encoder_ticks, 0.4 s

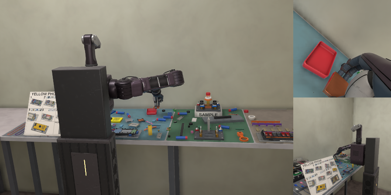R joints 97 58 -113 103 55 -51 64, 553 -247 77, 0 0 -100, 100 -5 0, 37, tips 13 14 104, 20 64 105, 5 64 105, -9 36 47, -18 35 43. Torso joints 610. Base. Camera -1380 -568 669, 95 19 -26, 18 -98 -5
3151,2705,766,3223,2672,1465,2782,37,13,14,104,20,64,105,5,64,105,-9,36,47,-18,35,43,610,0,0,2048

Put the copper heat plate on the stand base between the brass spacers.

3152,2706,767,3223,2673,1465,2780,23,14,29,102,20,58,104,5,56,103,-9,36,47,-18,35,43,610,0,0,1986
